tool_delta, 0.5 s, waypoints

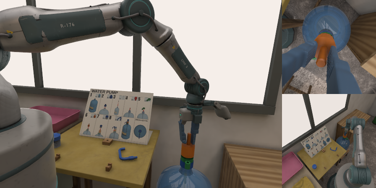R 236 354 694, 0 100 1, 99 0 15, 26. Base. Camera 465, 1 21 98, 100 -3 0

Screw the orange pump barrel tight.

R512492500500499372500 B500500500
